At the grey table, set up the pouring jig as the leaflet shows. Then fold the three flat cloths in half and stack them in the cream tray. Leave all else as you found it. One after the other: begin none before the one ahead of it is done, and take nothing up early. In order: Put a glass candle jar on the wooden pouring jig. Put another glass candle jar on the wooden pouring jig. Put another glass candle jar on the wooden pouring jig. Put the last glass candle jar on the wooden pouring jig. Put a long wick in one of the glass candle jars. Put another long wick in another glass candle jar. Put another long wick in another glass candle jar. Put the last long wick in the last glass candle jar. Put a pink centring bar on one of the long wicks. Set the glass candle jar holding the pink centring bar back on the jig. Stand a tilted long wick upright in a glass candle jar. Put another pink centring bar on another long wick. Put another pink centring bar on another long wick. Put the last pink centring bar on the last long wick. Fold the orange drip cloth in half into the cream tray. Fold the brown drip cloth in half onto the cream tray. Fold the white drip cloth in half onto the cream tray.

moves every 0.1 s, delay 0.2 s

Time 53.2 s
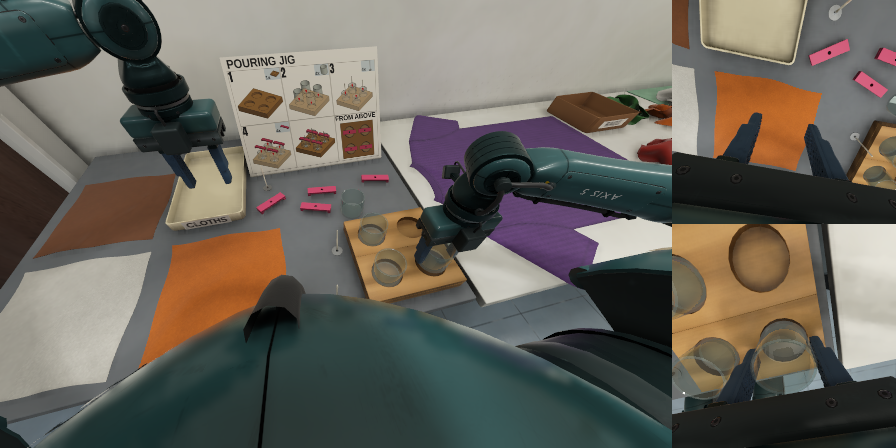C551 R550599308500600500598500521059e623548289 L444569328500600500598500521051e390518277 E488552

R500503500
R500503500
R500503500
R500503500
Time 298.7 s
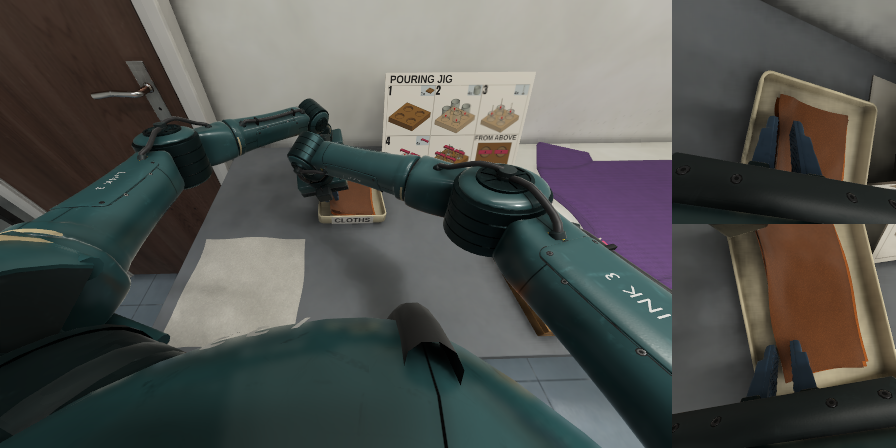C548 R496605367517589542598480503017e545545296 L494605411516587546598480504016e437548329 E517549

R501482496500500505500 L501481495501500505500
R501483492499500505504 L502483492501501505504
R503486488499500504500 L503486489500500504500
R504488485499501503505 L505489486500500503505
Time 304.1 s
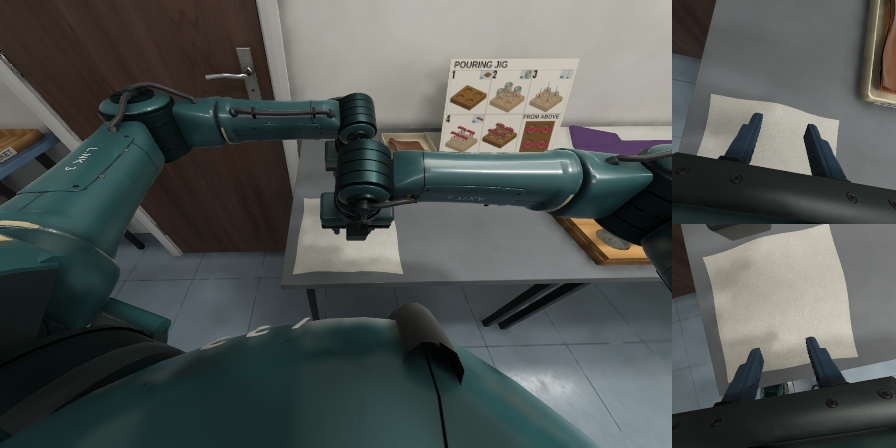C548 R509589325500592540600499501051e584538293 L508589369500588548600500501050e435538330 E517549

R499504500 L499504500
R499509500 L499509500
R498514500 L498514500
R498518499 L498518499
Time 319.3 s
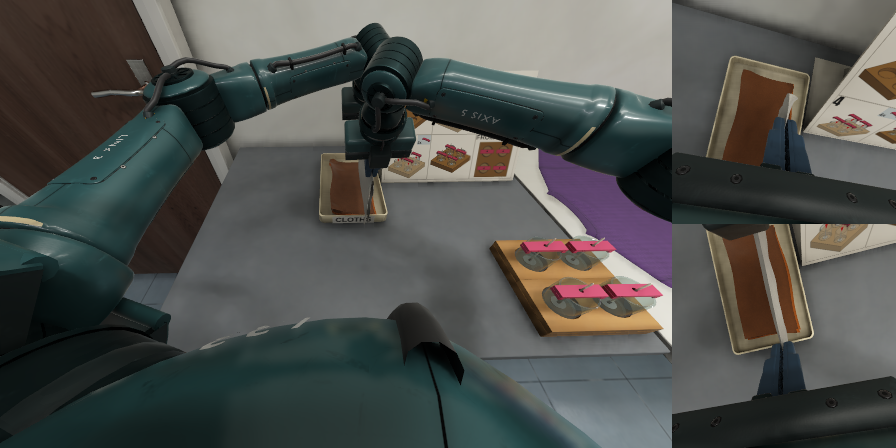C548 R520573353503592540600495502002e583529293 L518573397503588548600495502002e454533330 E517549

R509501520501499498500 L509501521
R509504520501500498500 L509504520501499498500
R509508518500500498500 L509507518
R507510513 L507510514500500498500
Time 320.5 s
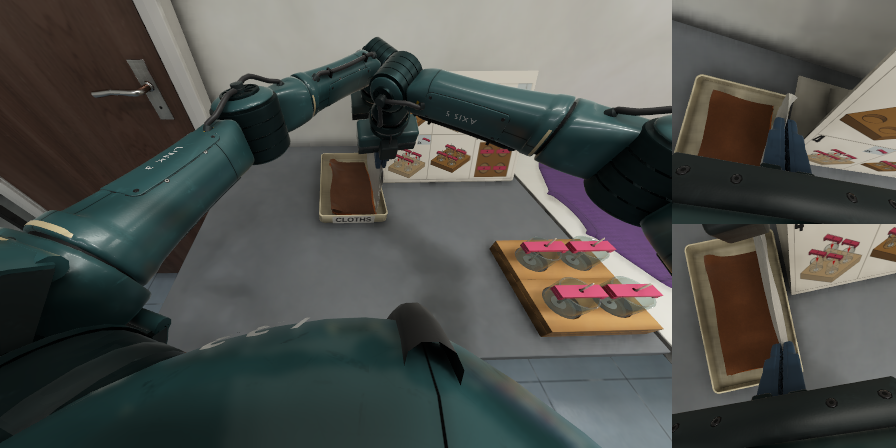C548 R526579367508591540599490503002e579532295 L525579411507587549599490503002e473536327 E517549

hold
R500500499
R499500499 L499499500
hold
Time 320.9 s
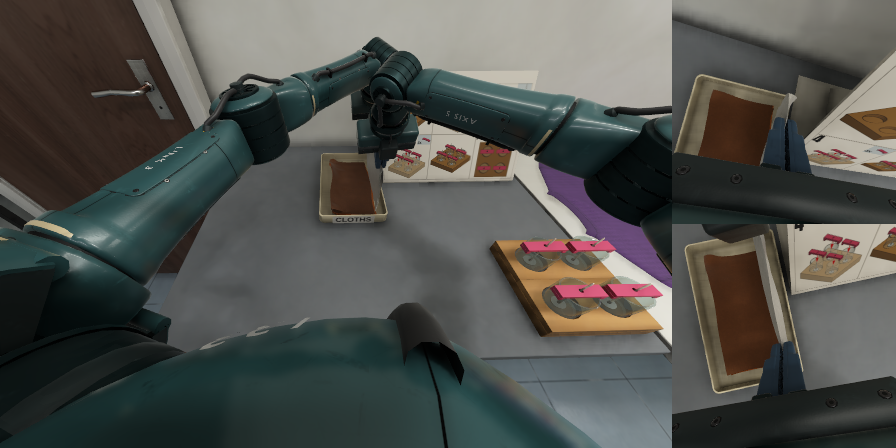C548 R526579367508591540599490503002e579532295 L525579411507587549599490503002e473536327 E517549

hold
hold
hold
R499502500 L500502500
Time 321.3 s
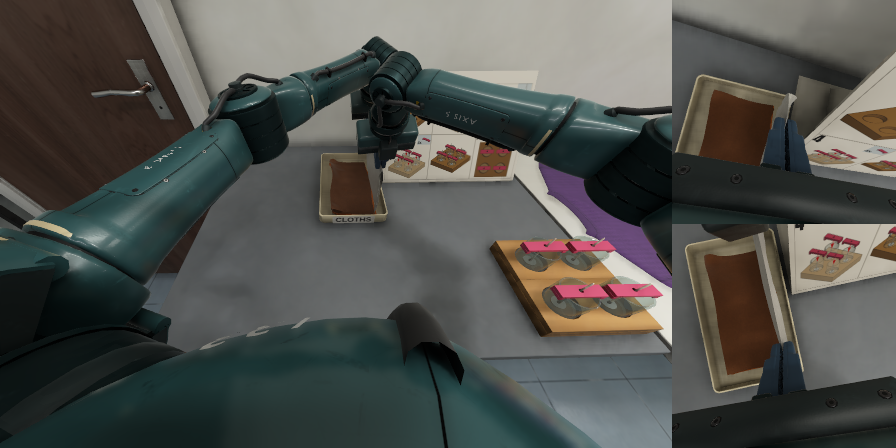C548 R526579367508591540599490503002e579532295 L525579411507587549599490503002e472536327 E517549

R498504500 L499505500
R498507500 L498508500
R497510500 L496510500499500500500
R495511500499500499500 L495511500499500499500
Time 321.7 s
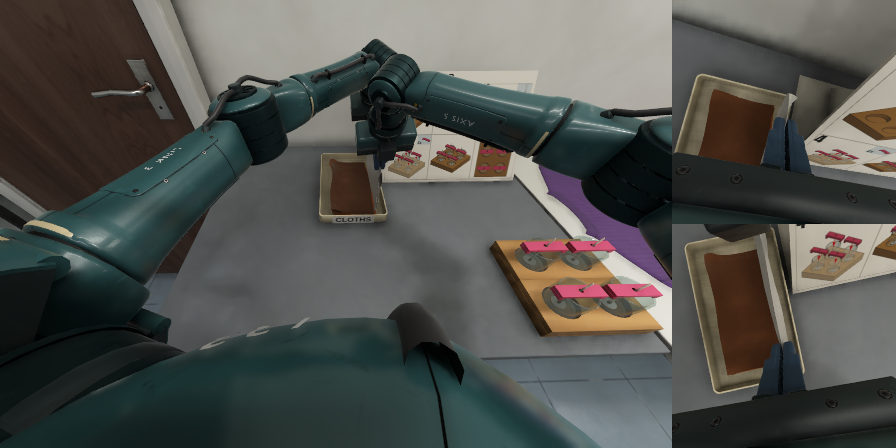C548 R526580367508591540599490503002e578533295 L524580411507587549599490504002e472537327 E517549

R493511500 L494511500e488503504
R492510501500500498500 L492510500500501499500
R492509501 L491509500500500498500
R490508500 L491509500500500498500
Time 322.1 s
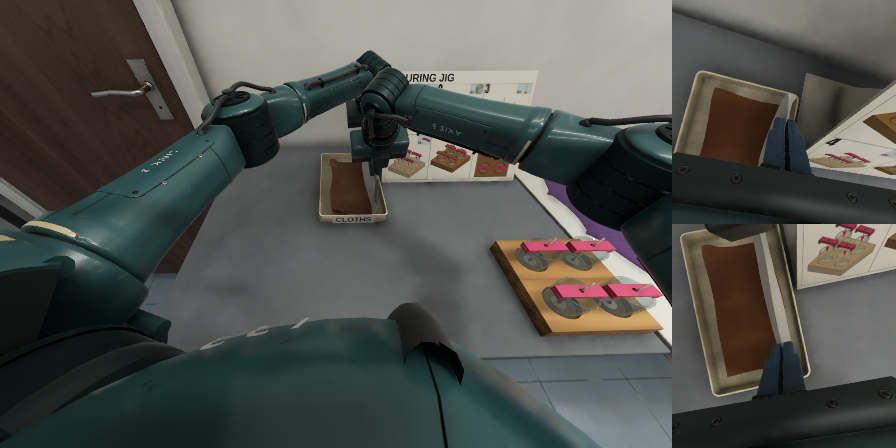C548 R523585367509591540599489503002e575535296 L521585411508587548599489503002e467539329 E517549

R490509500500500499500 L491509500500500498500
R490509500500500498500 L491509500
R491509500500499498500 L490509501499500498500
R491508500500499498500 L491509500
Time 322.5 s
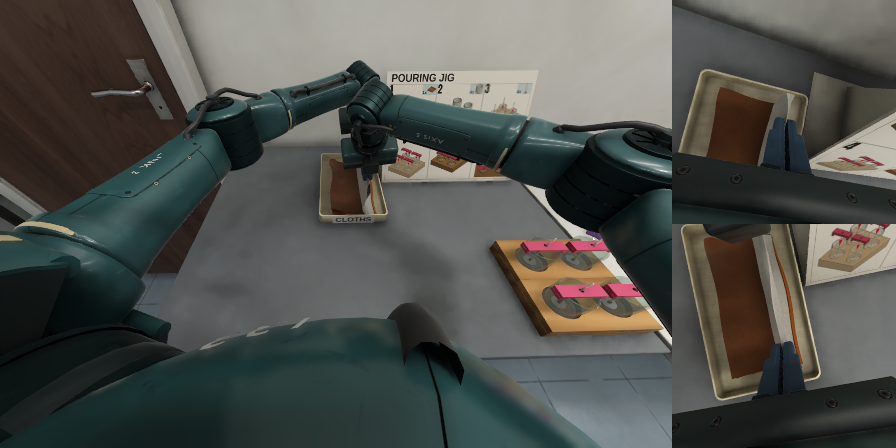C548 R519589367511591540599487503002e571537297 L517589411510587548599487503002e460542330 E517549

R491508500501500498500 L491509500500500498500
R490509500 L490509500500500498500
R490509500500500499500 L490508500
R490508500500500498500 L490508500500500499500
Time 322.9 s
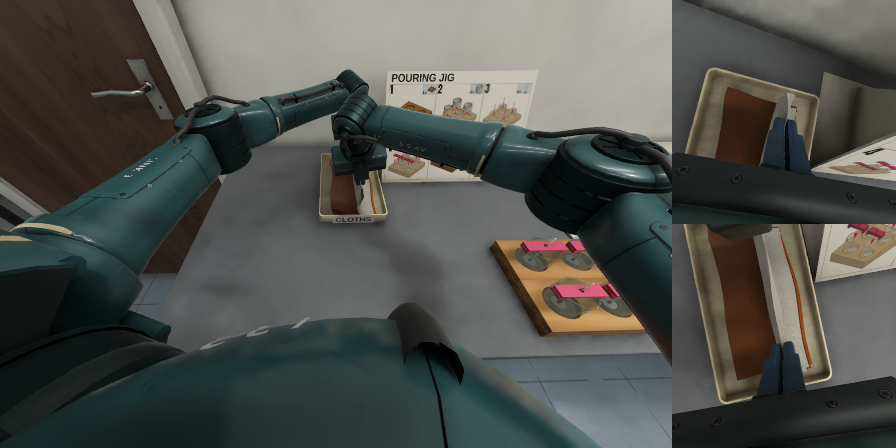C548 R514593367513590541599484503002e566538297 L513593411513587548599484503002e455544330 E517549

R490508500500500498500 L490509500500500498500
R490508500 L490508501
R490508500500500499500 L490508501499500499500
R490508500501500499500 L490508500499500499500
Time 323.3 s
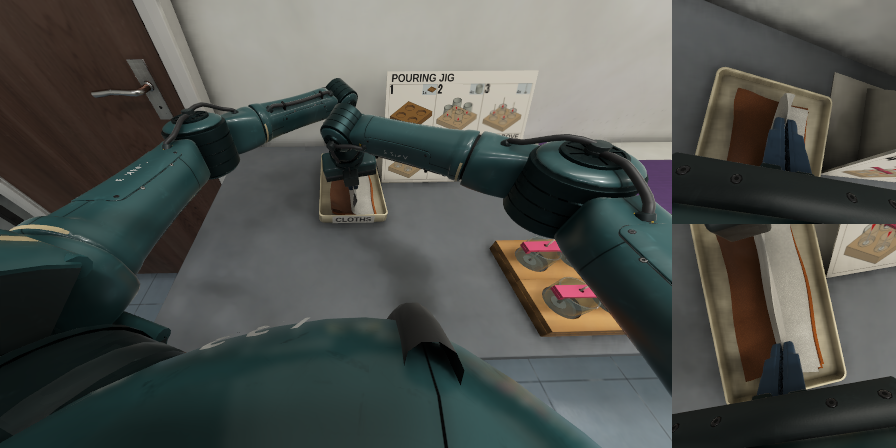C548 R510596367515590540598482503002e561540298 L509596411514587548598482503002e450546330 E517549

R489508500501500499500 L489508500
R489508500 L489507500500500499500
R490507500500500498500 L490507500499501498500
R490507500 L489508500
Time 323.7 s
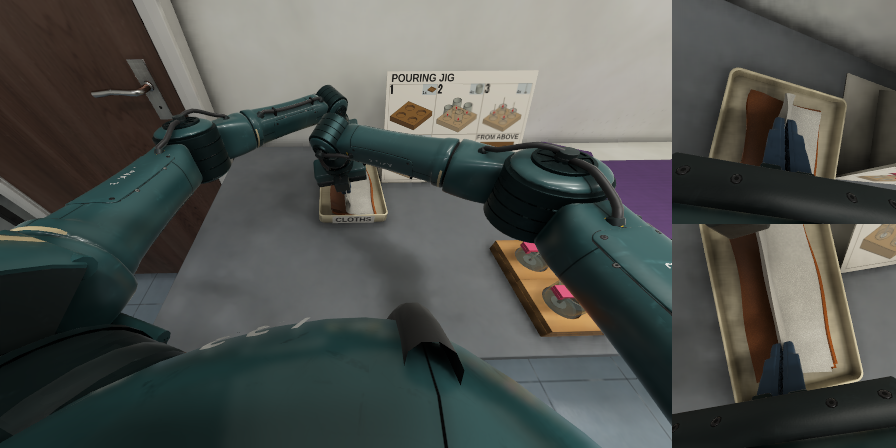C548 R505600367516590541598481503002e555542298 L504600411516587547598481503002e445548330 E517549

R489507500501499499500 L490508500
R491506500 L491506501500500499500
R492505500501500499500 L493505500
R495504500 L494504500e495498500
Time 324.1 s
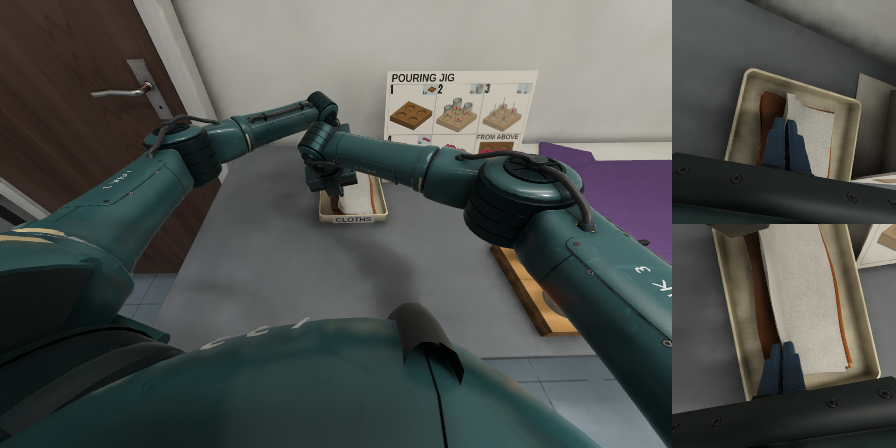C548 R501603367517589542598479504002e550544297 L500603411518587546598479503002e441550329 E517549

R496503500 L496503500
L498501500
hold
R500500500
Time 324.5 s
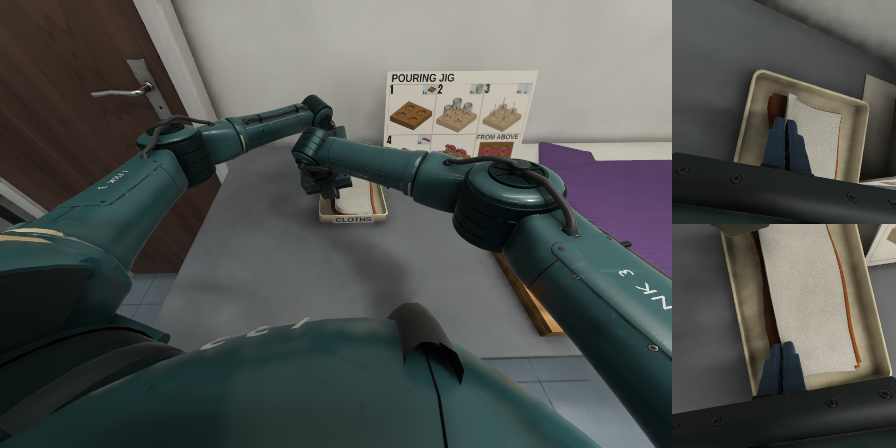C548 R499604367518589542598478503002e547544297 L498604411518587546598478503002e439550329 E517549

hold
R500500500500500500514 L500500500500500500514
hold
hold
hold
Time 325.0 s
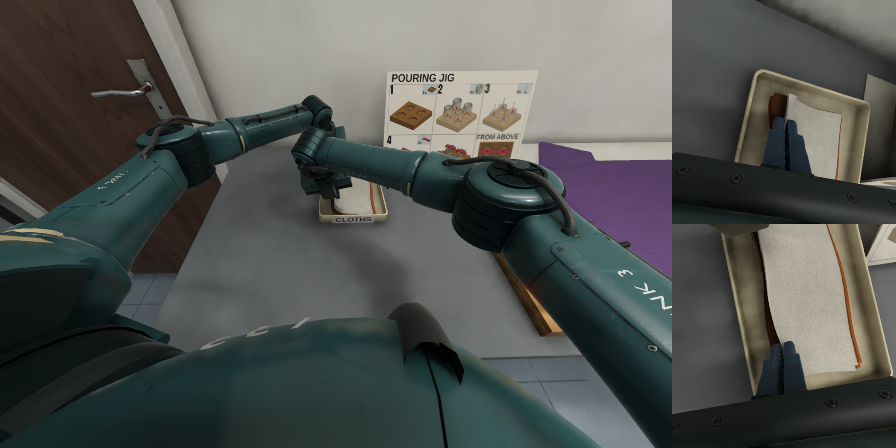C548 R499604367518589542598478503012e547544297 L498604411518587546598478503009e439550329 E517549

hold
hold
R497499500 L497499500
R493498500500500501500 L494498500
R489494499 L490495500500500501500
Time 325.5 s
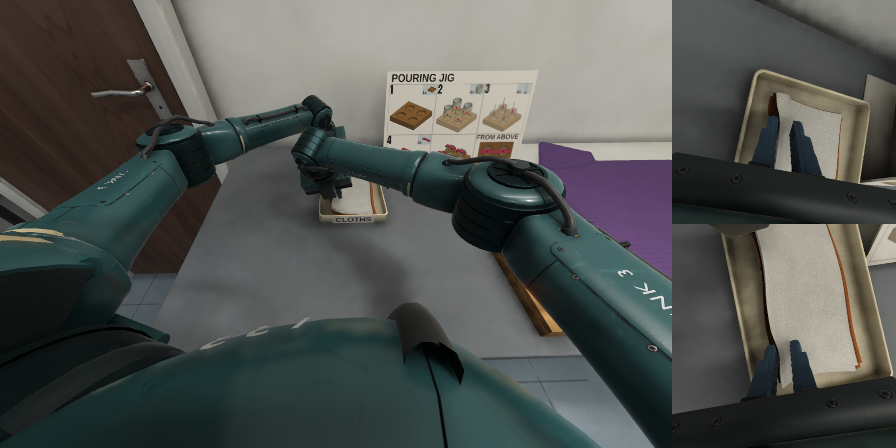C548 R499604367518589542598478503016e547544297 L497604411518587546598478503016e439550329 E517549

R489491498500500502504e495505499 L489492500500499502504
R493486498500500504500e505505500 L492487499500499503500
R498483497500500505507 L497483497500500505500
R501481495500500505500 L498482496500500505500
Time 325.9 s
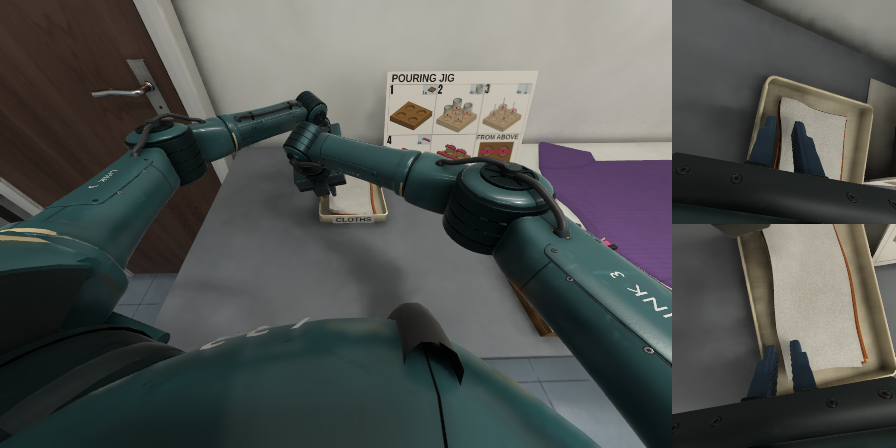C548 R495600366515590542598482503016e546545296 L494601410515588546598481504020e436548329 E517549

R502483493500500505512 L497483494500500504506
R506487490499500504500 L494487490500501504500
R509491486499500502505 L492490487500502503504
R510492484500500502500 L491493485500502502500
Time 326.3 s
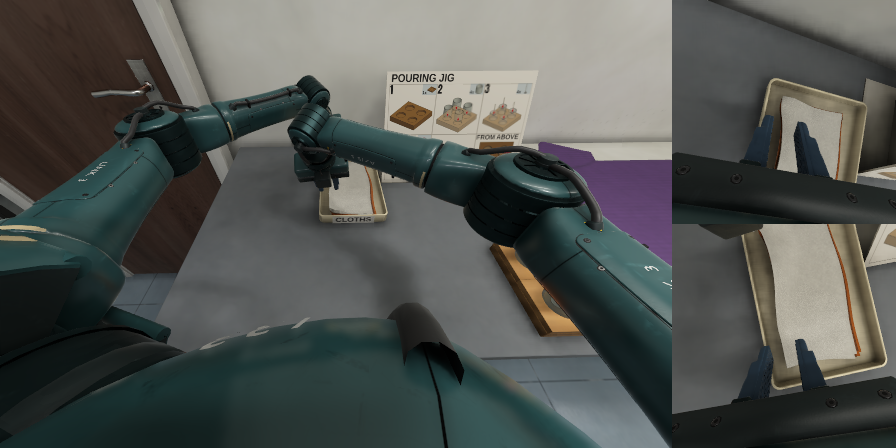C548 R496593363509590542599489504028e554542298 L492593407510588546599488503026e434544329 E517549

R510493484500499502504 L490494484499502502503
R511493484499499502500 L490495484499503502500
R510493484499500502505 L490495484499503501504
R510493485499500502500 L490494484499502501500
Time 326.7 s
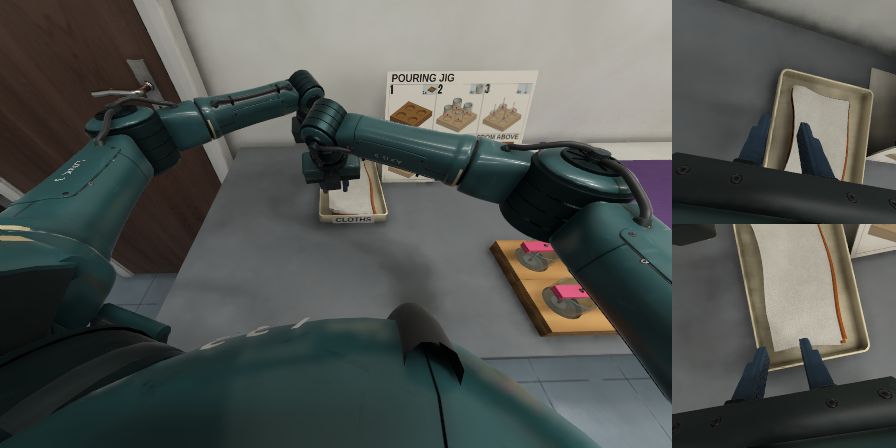C548 R501589356505591542600492505037e564541298 L488591401508589545600491499033e426543327 E517549

R510493485499500502504 L490494484499502501504e484492495
R510493484 L491494485499502502500e486492495
R511493484499499501505 L490494485500502502503
R512493485499499502500 L490494484500502502500
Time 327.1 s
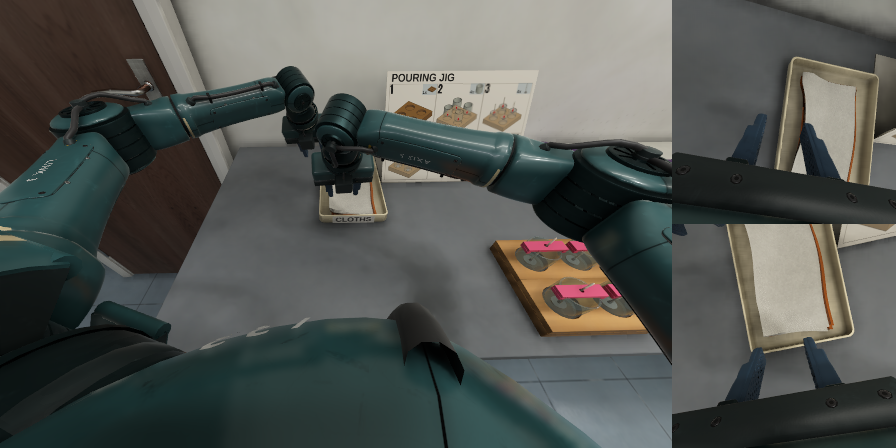C548 R505586349503591541600495505046e573540296 L484588394508589544600493496041e419540325 E517549

R513494486500500502503 L490495484499502501504
R515494489500500501500 L490495484499502501500
R516495491499499500503 L490495484499502502504
R517496492499499500500 L491494484499503502500
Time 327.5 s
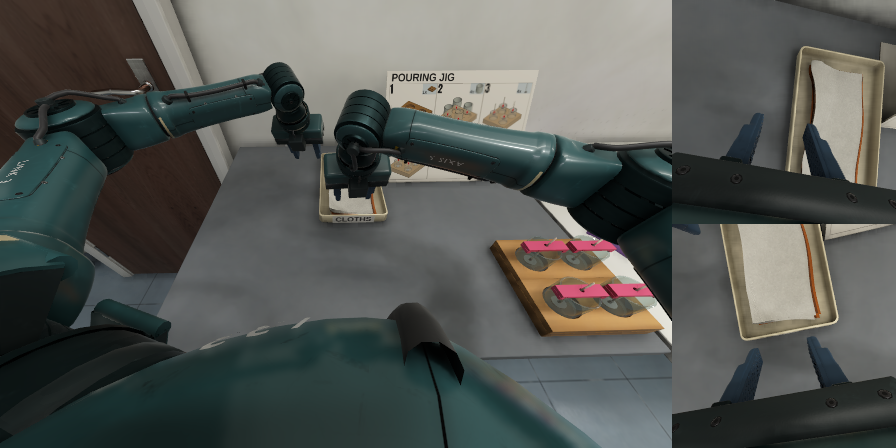C548 R511583344500591541600497505054e582539294 L479585386508590544600495493048e413539322 E517549

R518496492499499501504 L491494484499503501504
R519496493 L491495484499502501500
R519496493500500500503e517503492 L492495483499502501504
R518496492500499500500 L493495483499503501500
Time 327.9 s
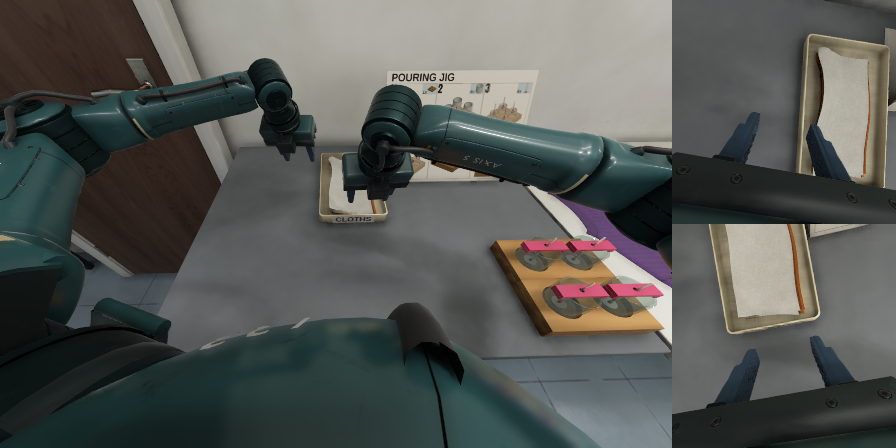C548 R519581340499592540600498507061e590539291 L475583379507590542599497489056e407538319 E517549

R518496492499499500503 L492495483499503501504
R518496492 L492495483499503501500
R518495493499500500503 L492495483499503501504
R519496492500499501500 L492495483
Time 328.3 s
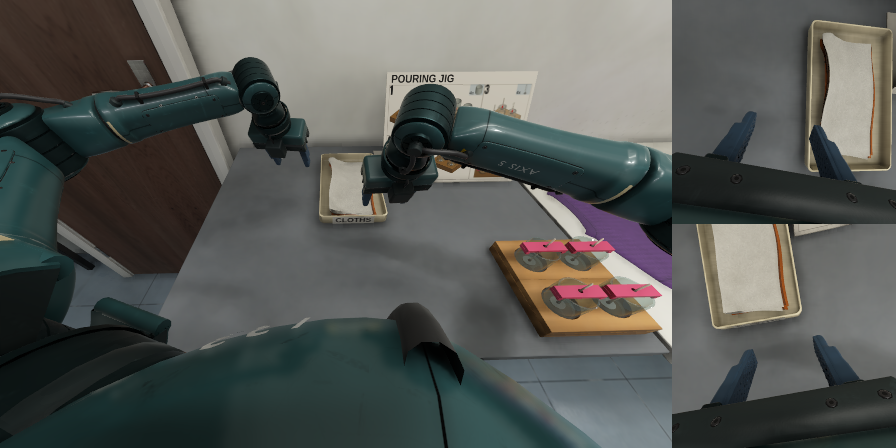C548 R527580337499592540600498508067e597540287 L472581372508591541599498485064e402538315 E517549

R519496492500499501504 L493495483499502500504
R518496492 L493495483499503501500
R518496493499499500503 L492495483499503501504
R518496493 L492495483499503501500
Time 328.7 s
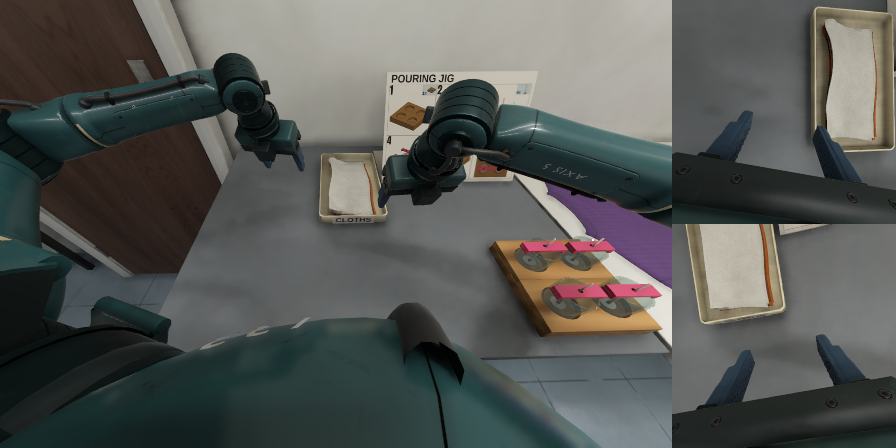C548 R535578334497592539600499509074e605539282 L469579364509591540598499481072e397537311 E517549

R518496493 L492495483498503501503
R515496493 L493496485
R513497495500500500503 L495496488499501500500
R510498496 L496497492500501500500
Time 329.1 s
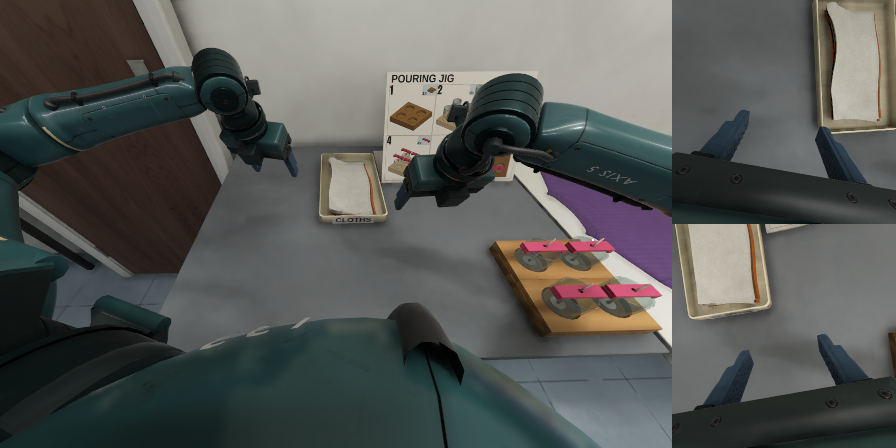C548 R543576331497592539600499510077e612539277 L466577357509592538597499477079e393537307 E517549

R507499497499499501500 L497498494500501501500
hold
R501500500500500500500
hold
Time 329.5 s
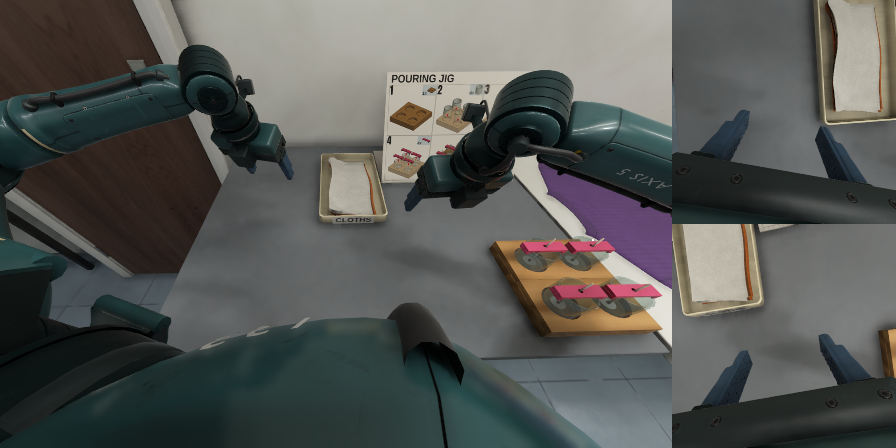C548 R546576329495592538599500511080e614539274 L465576354509592538597500476079e391537306 E517549

hold
hold
hold
hold
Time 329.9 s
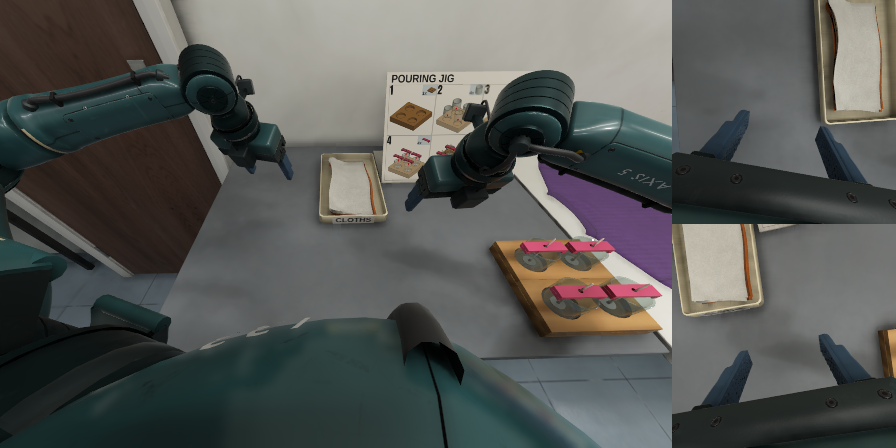C548 R546576329496592539599500511080e614539274 L465576354509592538597500476079e391537306 E517549

hold
hold
hold
hold
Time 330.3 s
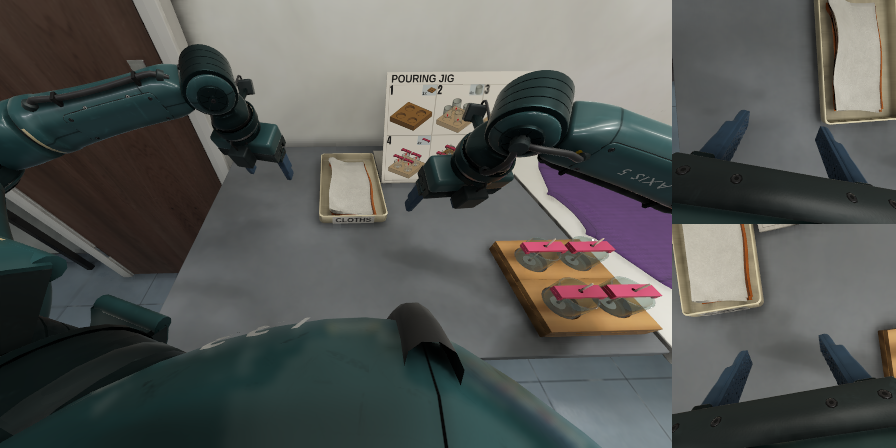C548 R546576329496592539599500511080e614539274 L465576354509592538597500476079e391537306 E517549

hold
hold
hold
hold
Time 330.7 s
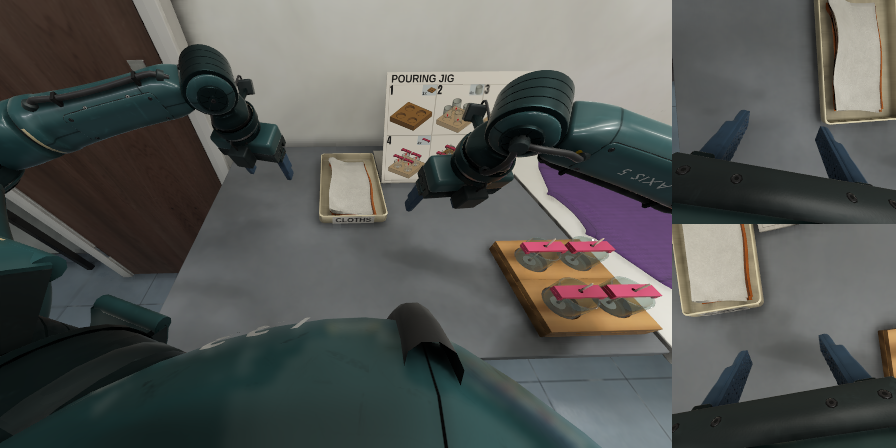C548 R546576329496592539599500511080e614539274 L465576354509592538597500476079e391537306 E517549

done
